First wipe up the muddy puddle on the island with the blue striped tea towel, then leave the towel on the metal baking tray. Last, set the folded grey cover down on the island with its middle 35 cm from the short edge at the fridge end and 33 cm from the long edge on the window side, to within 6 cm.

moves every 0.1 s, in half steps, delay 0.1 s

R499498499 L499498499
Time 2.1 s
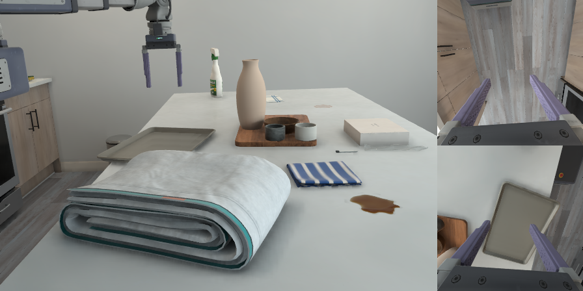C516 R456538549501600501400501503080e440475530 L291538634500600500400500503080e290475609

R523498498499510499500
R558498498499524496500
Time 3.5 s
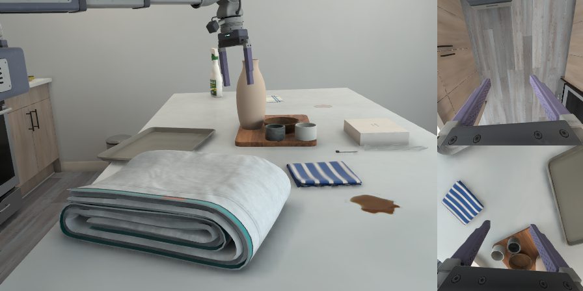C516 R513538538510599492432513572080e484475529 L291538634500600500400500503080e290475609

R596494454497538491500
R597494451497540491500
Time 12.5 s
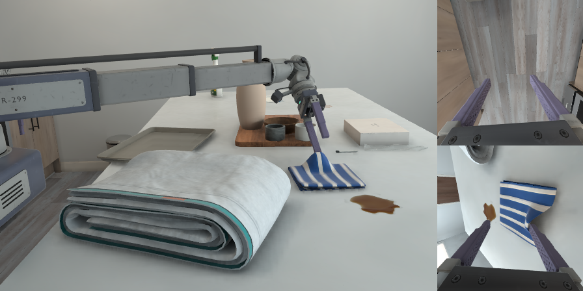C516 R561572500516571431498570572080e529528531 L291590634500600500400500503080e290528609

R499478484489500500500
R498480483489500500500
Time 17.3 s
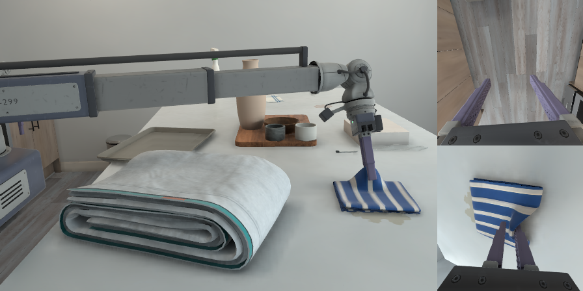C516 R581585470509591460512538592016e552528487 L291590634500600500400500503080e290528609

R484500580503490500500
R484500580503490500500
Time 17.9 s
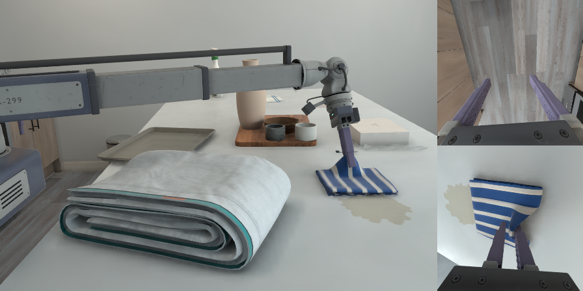C516 R577585493513591462502538592016e546528507 L291590634500600500400500503080e290528609

hold
R500500506
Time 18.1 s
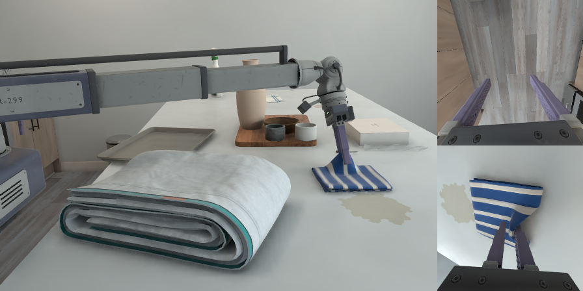C516 R576585497514591462500538592016e544528511 L291590634500600500400500503080e290528609

hold
hold
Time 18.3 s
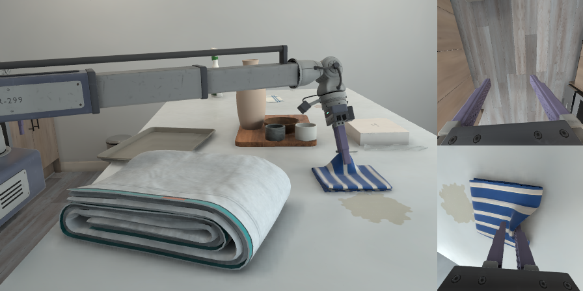C516 R576585497514591462501538592016e544528512 L291590634500600500400500503080e290528609

R483486508486496499500
R466470513470494500500
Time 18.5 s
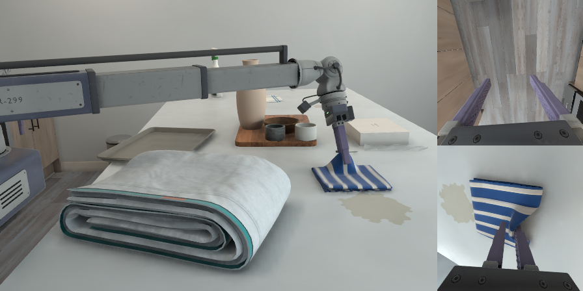C516 R576585497514591462500539592016e544528512 L291590634500600500400500503080e290528609

R450454517460492499500
R447446519459490497500 L497498500
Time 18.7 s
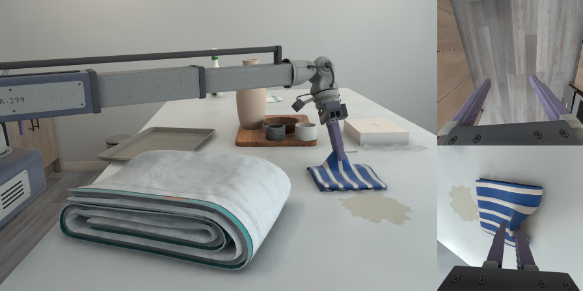C516 R572582499515586451498549587016e541528517 L291590634500600500400500503080e290528609

R442442526459486497500
R441440530460486499500
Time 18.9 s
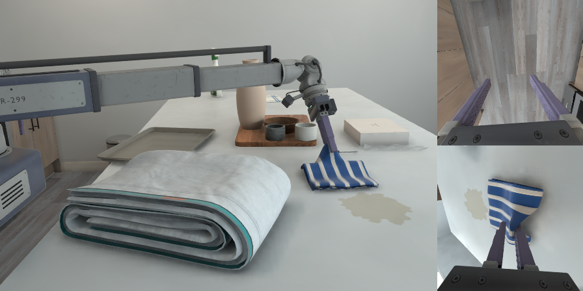C516 R567577501518579441495561579016e535528525 L291590634500600500400500503080e290528609

R438436533461486496500
R439434535462484494500
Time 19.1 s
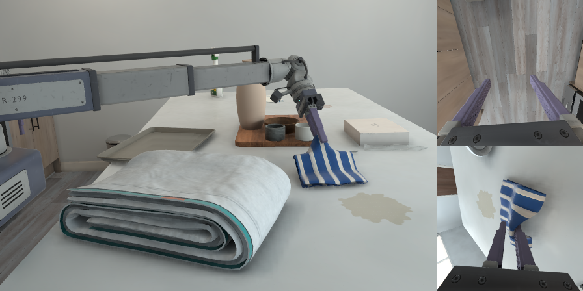C516 R561572504522570432492571570016e528528532 L291590634500600500400500503080e290528609

R436432537463482493500
R435432539466480493500
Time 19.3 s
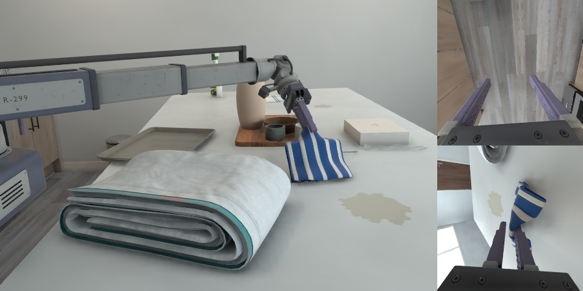C516 R557567507526562426490578562016e519528540 L291590634500600500400500503080e290528609

R428432543468478492500
R423432547468476492500
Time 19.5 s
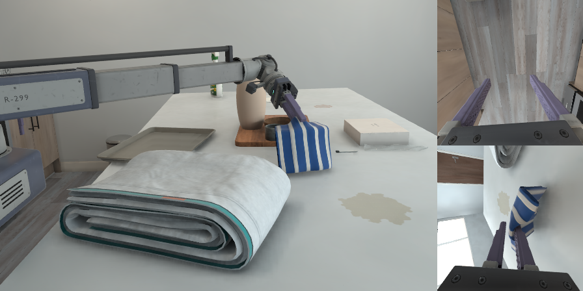C516 R549559512534550421488586549016e510528545 L291590634500600500400500503080e290528609

R416438554472474491500
R414448558478472491500
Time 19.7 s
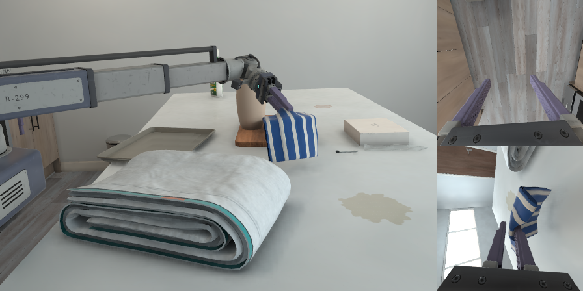C516 R541553517543540419487591538016e498528550 L291590634500600500400500503080e290528609

R411460560485468492500
R409466563486466494500
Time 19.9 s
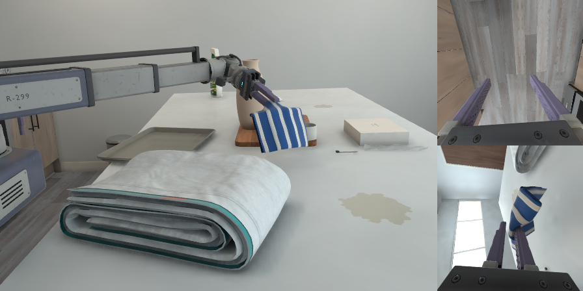C516 R532549523552533421486594530016e485528554 L291590634500600500400500503080e290528609

R407472565489466494500
R408476566492466494500
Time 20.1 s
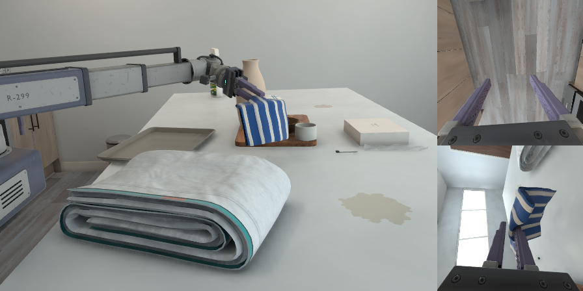C516 R523546530562529427485596524016e472528556 L291590634500600500400500503080e290528609

R408480566495466494500
R408482566496466496500
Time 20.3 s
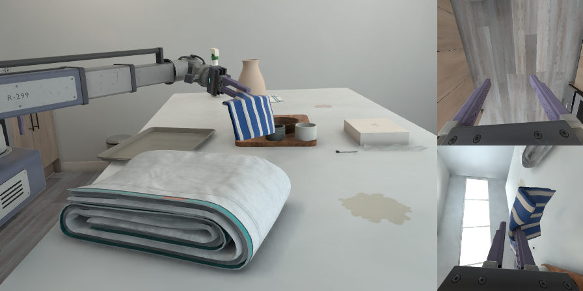C516 R514544536571525434484597520016e458528558 L291590634500600500400500503080e290528609

R407486567496466496500
R406490569497466497500
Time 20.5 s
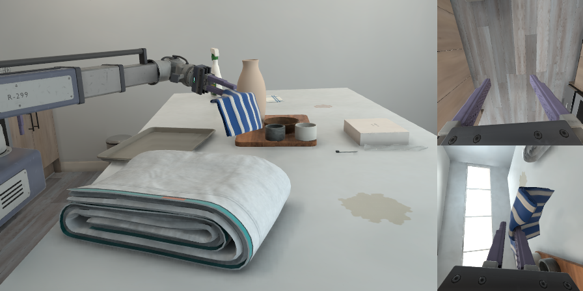C516 R507543541576524440484597518016e446528558 L291590634500600500400500503080e290528609

R406494569500466500500
R404500570501466501500
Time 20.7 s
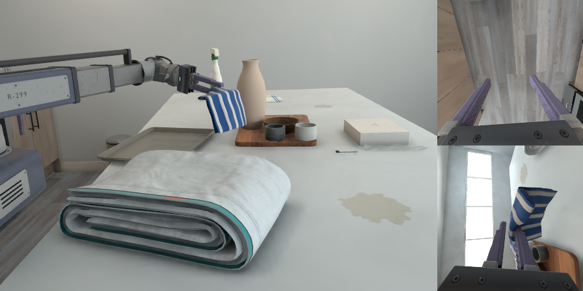C516 R498542548583522449483597515016e434528558 L291590634500600500400500503080e290528609

R404508570501466504500
R405512572504468507500
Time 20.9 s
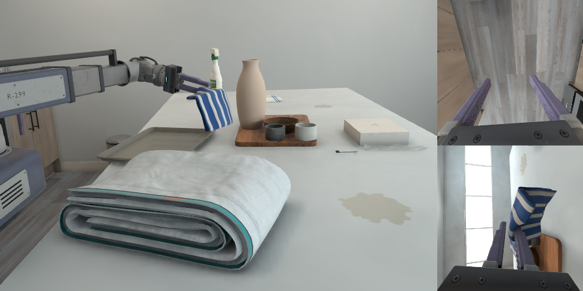C516 R486542557590523462480597512016e423528558 L291590634500600500400500503080e290528609

R405518572504468510500
R405524572505470512500
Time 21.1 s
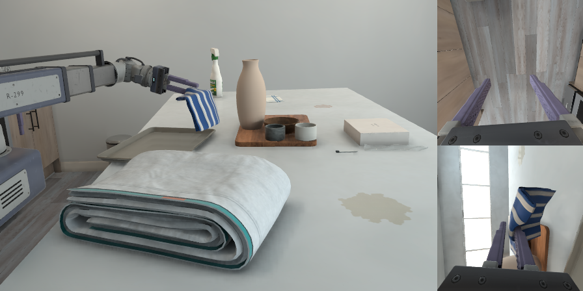C516 R477544565593525472477597511016e413528558 L291590634500600500400500503080e290528609

R406536563506474519500
R412548552508482523500
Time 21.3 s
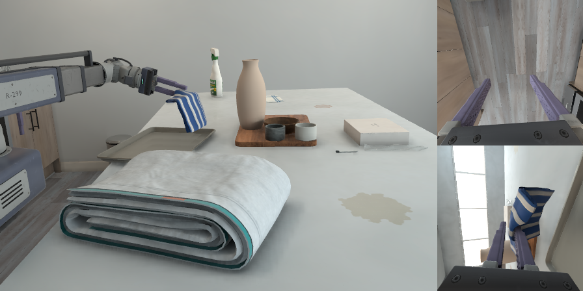C516 R467547572594530482471595510016e404528559 L291590634500600500400500503080e290528609

R431562534510490532500
R450572519510496537500
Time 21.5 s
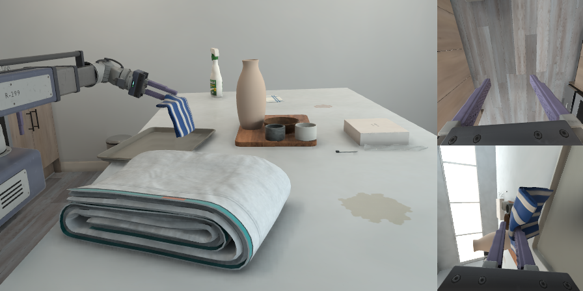C516 R459552577592538489463592510016e397528559 L291590634500600500400500503080e290528609

R457574510511498541500
R454572510511500541500
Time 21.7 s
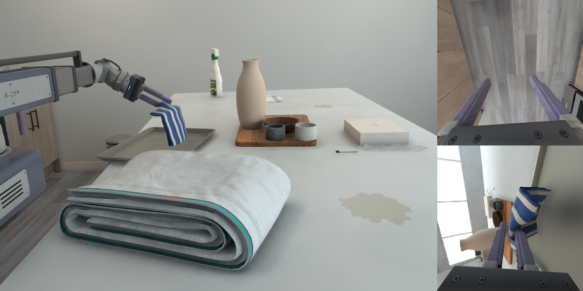C516 R454559578586550491451586513016e395528560 L291590634500600500400500503080e290528609

R449572512511500541500
R451566512511500541500
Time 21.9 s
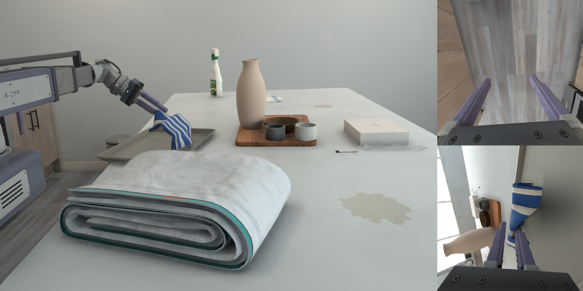C516 R449566579578562493440578516016e395528559 L291590634500600500400500503080e290528609

R454562510511500541500
R459556508511500541500
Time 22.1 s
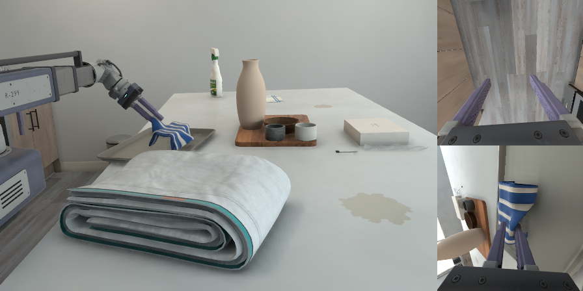C516 R445573581569572496430569519016e395528559 L291590634500600500400500503080e290528609

R466550507511500541500
R476542506511500539500
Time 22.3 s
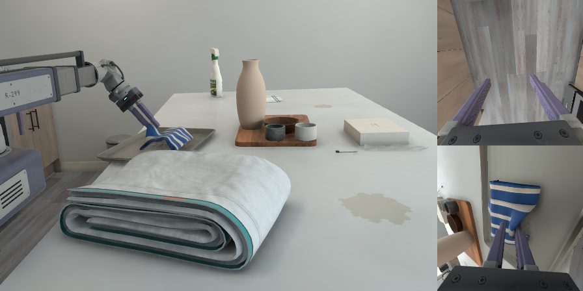C516 R441579582558581499421557521016e397528559 L291590634500600500400500503080e290528609

R486526502508500526500
R494508500
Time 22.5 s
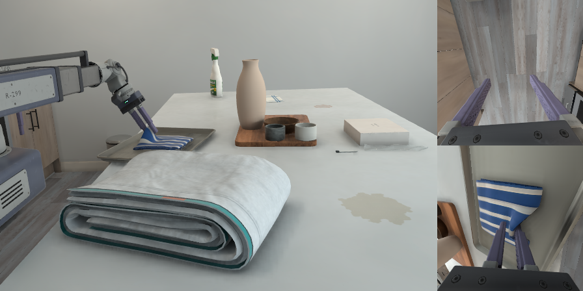C516 R439583582548588502414546523016e401528558 L291590634500600500400500503080e290528609

hold
hold
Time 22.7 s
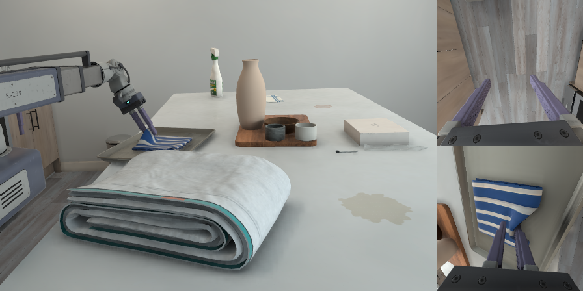C516 R438583583546589502413544524016e403528557 L291590634500600500400500503080e290528609

hold
hold
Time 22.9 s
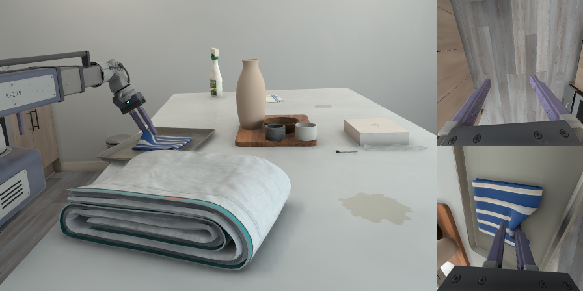C516 R438583583546589502413544524016e402528557 L291590634500600500400500503080e290528609

hold
R503498497
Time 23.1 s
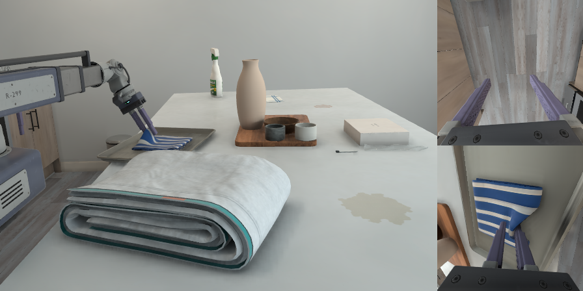C516 R438583583546589502413544524016e402528557 L291590634500600500400500503080e290528609

hold
hold
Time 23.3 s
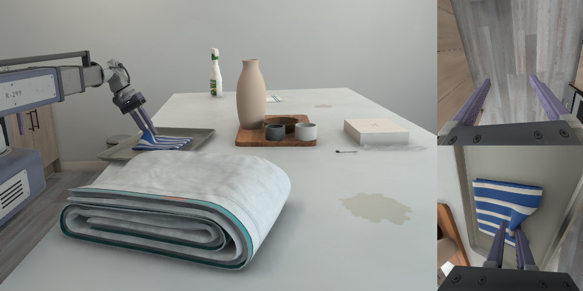C516 R438583582546589502413544524016e403528557 L291590634500600500400500503080e290528609

hold
R499500499500500503520
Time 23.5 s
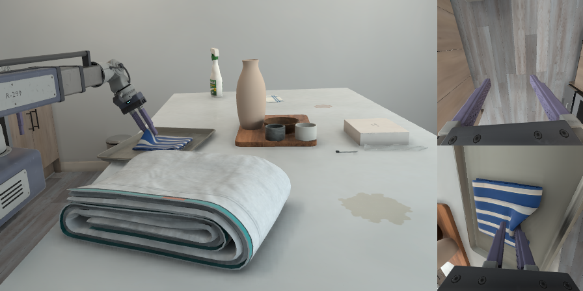C516 R439583582546589502413544524016e403528557 L291590634500600500400500503080e290528609

R499500499501500504528
R499500499
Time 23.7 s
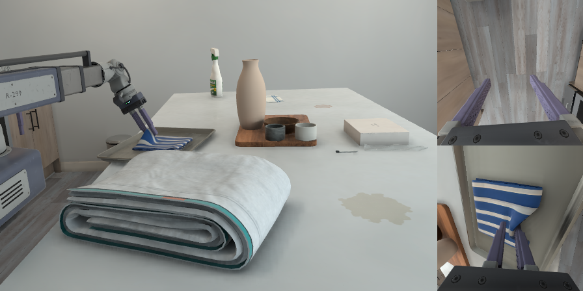C516 R438584582545589502413544524016e403528557 L291590634500600500400500503080e290528609

hold
hold
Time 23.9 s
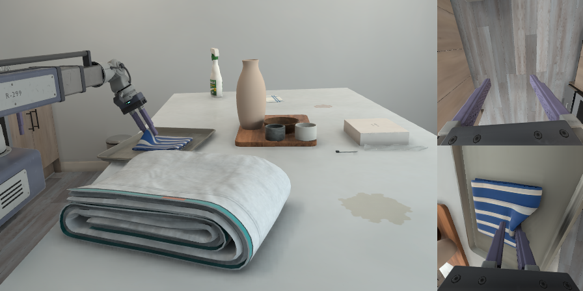C516 R438584582544590503413543524022e403528557 L291590634500600500400500503080e290528609

hold
hold
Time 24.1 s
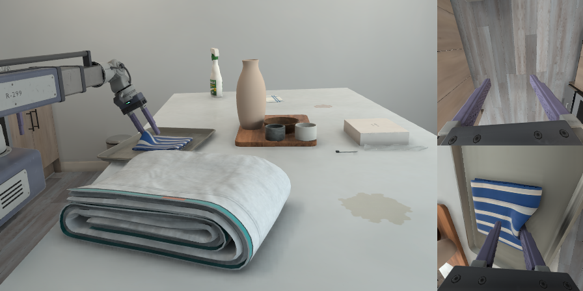C516 R438584582544590503413542524036e403528557 L291590634500600500400500503080e290528609

R499496499499500499500
R494486500498500489500
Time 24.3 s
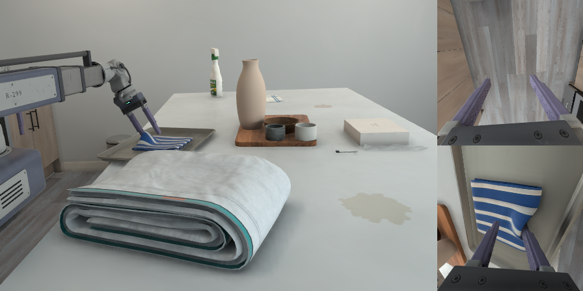C516 R438584582544590503413543524044e403528557 L291590634500600500400500503080e290528609

R489474502494500479500
R479462503491500470500
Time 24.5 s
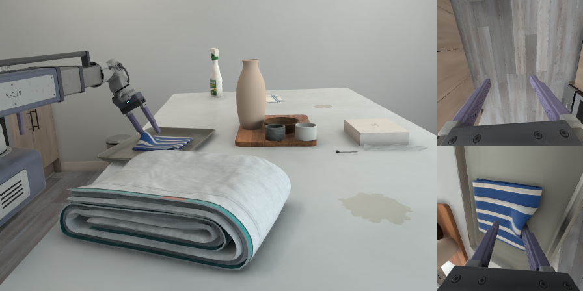C516 R438583582548588502415547523044e402528557 L291590634500600500400500503080e290528609

R471456507491500467500
R464450509493500466500
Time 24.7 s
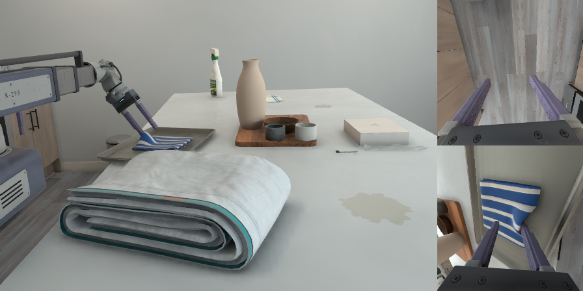C516 R436579583557582499420556521044e396528559 L291590634500600500400500503080e290528609

R463450510491500467500
R474466505494500479500
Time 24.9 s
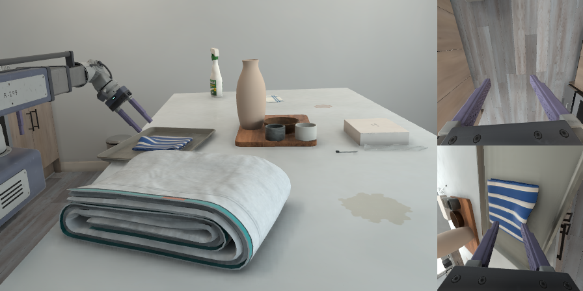C516 R432574584567574497427566520044e389528561 L291590634500600500400500503080e290528609

R489484502
hold
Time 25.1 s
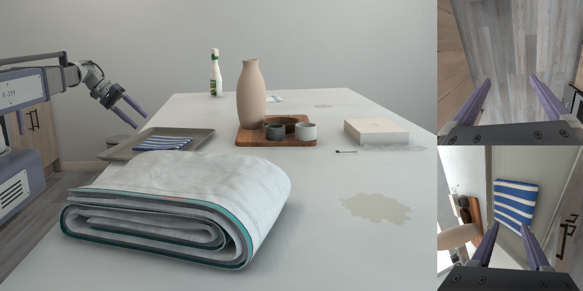C516 R429572585571570495432571518044e383528563 L291590634500600500400500503080e290528609

hold
hold
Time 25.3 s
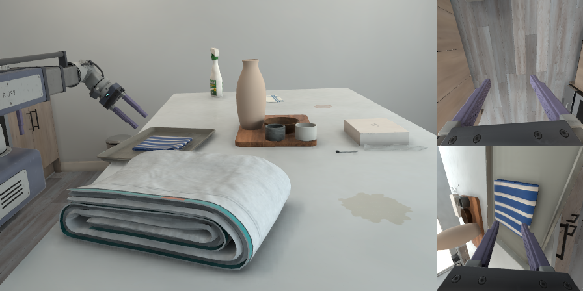C516 R430571585571570495432571518044e382528563 L291590634500600500400500503080e290528609

hold
hold
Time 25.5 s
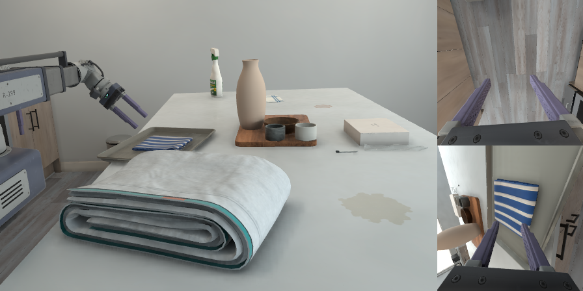C516 R429572585571570495432571518044e382528563 L291590634500600500400500503080e290528609

hold
hold
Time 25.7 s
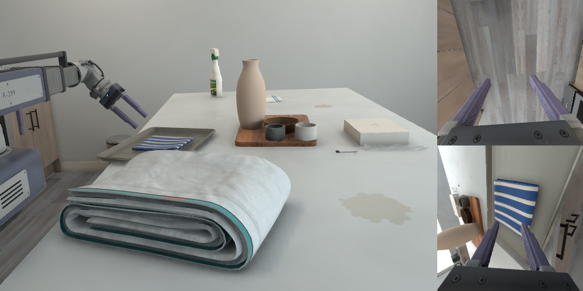C516 R429572585571570495432571518044e382528563 L291590634500600500400500503080e290528609

R499498476508514500460
R499500452514528501460
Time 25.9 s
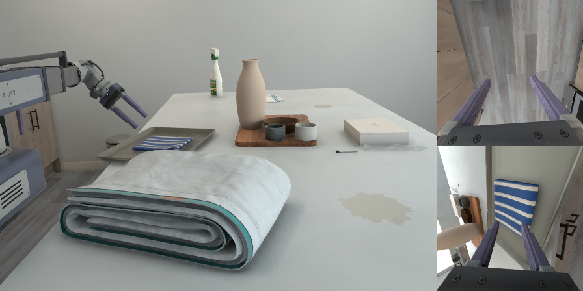C516 R430572585571570495432571519044e382528563 L291590634500600500400500503080e290528609

R498500436518534499460
R498500436518536499461
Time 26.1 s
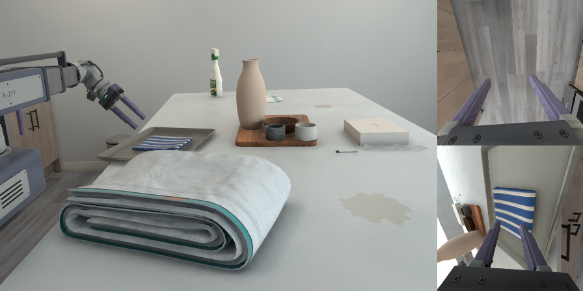C516 R429572579571570491435569531034e383528561 L291590634500600500400500503080e290528609

R498500436517536498500
R497500438517536498500
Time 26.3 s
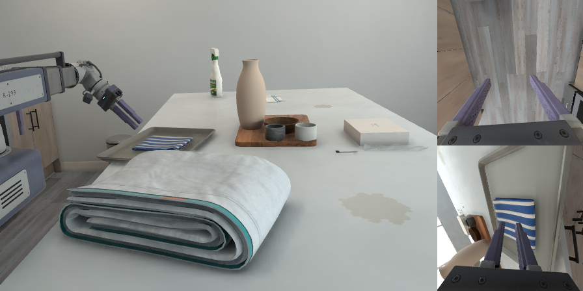C516 R429572573570571487440567543016e383528557 L291590634500600500400500503080e290528609

R495498439519536496500
R495498439519536496500
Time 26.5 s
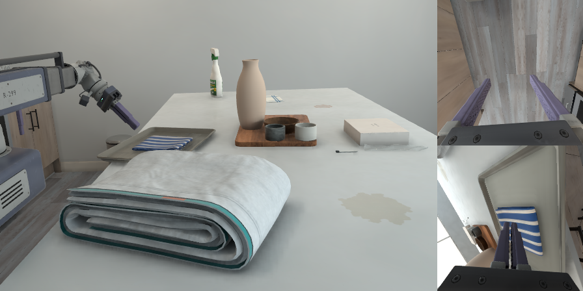C516 R429572567568571483446565554000e383528554 L291590634500600500400500503080e290528609

R495498439517536495500
R494498438517536495500
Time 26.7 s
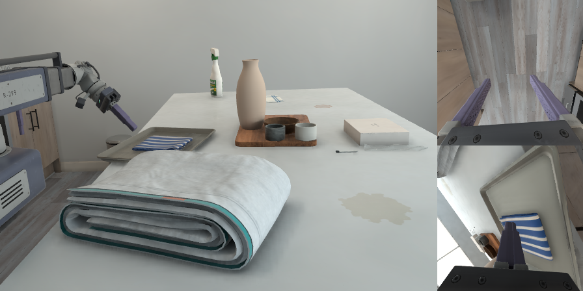C516 R429572561567571479454562564000e383528550 L291590634500600500400500503080e290528609

R494498438517538495500
R492498439516538493500
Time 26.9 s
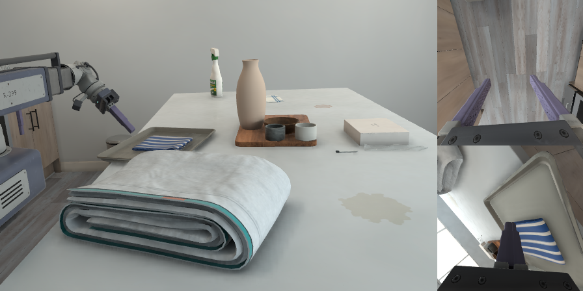C516 R428572555566571475464558573000e383528546 L291590634500600500400500503080e290528609

R492496439516536493500
R489496439516536491500
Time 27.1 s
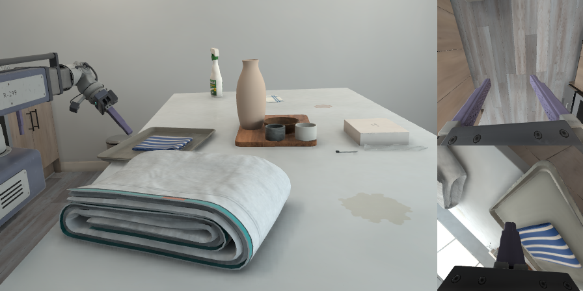C516 R427572549564571471475555580000e384528543 L291590634500600500400500503080e290528609

R491496437516536491500
R489496439516536491500
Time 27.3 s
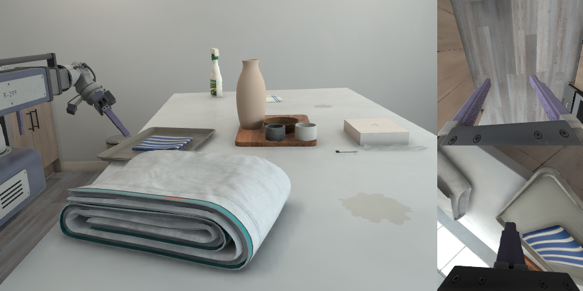C516 R426572543562571467487551585000e384528540 L291590634500600500400500503080e290528609

R491496440515536489500
R488496440515536489500
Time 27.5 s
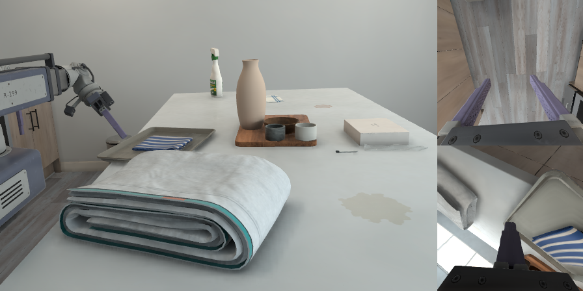C516 R425572537560571463499546589000e384528536 L291590634500600500400500503080e290528609

R488496440515536489500
R487494439513536488500
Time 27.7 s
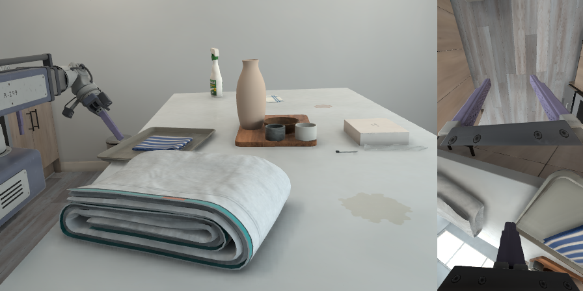C516 R424572531558571460512541590000e384528533 L291590634500600500400500503080e290528609

R487494441512536486500
R487494441510536488500
